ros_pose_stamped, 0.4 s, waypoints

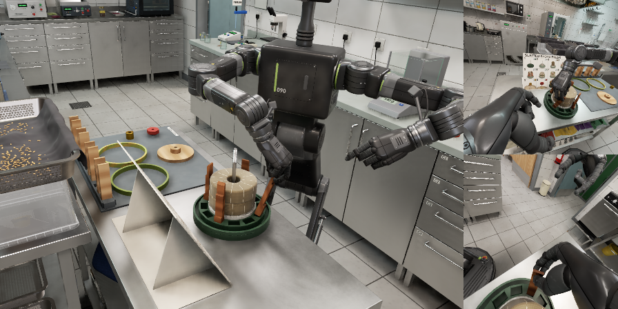R 462 97 176, -19 -17 -97, 6 98 -18, 4, tips 15 37 124, 24 55 125, 6 55 125, -11 43 56, -22 42 51. L 431 318 292, -35 -62 -70, -87 49 0, 43, tips 15 -7 124, 15 -86 125, 6 -44 74, -10 -40 66, -22 -39 59. Base. Camera 1427 405 741, -81 -38 -45, -45 89 5
right_pose: {position: {x: 0.4619, y: 0.0973, z: 0.1765}, orientation: {x: -0.038, y: -0.991, z: 0.089, w: 0.094}}
right_gripper: {position: 0.0036}
right_thumb: {thumb_x: 0.0153, thumb_y: 0.0365, thumb_z: 0.1240}
right_index: {index_x: 0.0240, index_y: 0.0548, index_z: 0.1251}
right_middle: {middle_x: 0.0061, middle_y: 0.0555, middle_z: 0.1249}
right_ring: {ring_x: -0.0105, ring_y: 0.0425, ring_z: 0.0561}
right_little: {little_x: -0.0220, little_y: 0.0416, little_z: 0.0511}
left_pose: {position: {x: 0.4313, y: 0.3181, z: 0.2922}, orientation: {x: 0.465, y: -0.797, z: 0.194, w: 0.332}}
left_gripper: {position: 0.0431}
left_thumb: {thumb_x: 0.0151, thumb_y: -0.0068, thumb_z: 0.1240}
left_index: {index_x: 0.0151, index_y: -0.0862, index_z: 0.1253}
left_middle: {middle_x: 0.0062, middle_y: -0.0436, middle_z: 0.0741}
left_ring: {ring_x: -0.0100, ring_y: -0.0403, ring_z: 0.0657}
left_little: {little_x: -0.0216, little_y: -0.0389, little_z: 0.0594}
base: {forward: 0.0000, left: 0.0000, turn_left: 0.000}

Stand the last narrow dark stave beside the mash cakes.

right_pose: {position: {x: 0.4765, y: 0.0771, z: 0.1776}, orientation: {x: -0.026, y: -0.987, z: 0.015, w: 0.155}}
right_gripper: {position: 0.0000}
right_thumb: {thumb_x: 0.0173, thumb_y: 0.0563, thumb_z: 0.1164}
right_index: {index_x: 0.0216, index_y: 0.0444, index_z: 0.1210}
right_middle: {middle_x: 0.0053, middle_y: 0.0456, middle_z: 0.1199}
right_ring: {ring_x: -0.0108, ring_y: 0.0426, ring_z: 0.0557}
right_little: {little_x: -0.0213, little_y: 0.0407, little_z: 0.0519}
left_pose: {position: {x: 0.4311, y: 0.3175, z: 0.2923}, orientation: {x: 0.465, y: -0.797, z: 0.193, w: 0.332}}
left_gripper: {position: 0.0427}
left_thumb: {thumb_x: 0.0151, thumb_y: -0.0069, thumb_z: 0.1240}
left_index: {index_x: 0.0152, index_y: -0.0861, index_z: 0.1253}
left_middle: {middle_x: 0.0062, middle_y: -0.0436, middle_z: 0.0742}
left_ring: {ring_x: -0.0100, ring_y: -0.0403, ring_z: 0.0655}
left_little: {little_x: -0.0214, little_y: -0.0389, little_z: 0.0595}
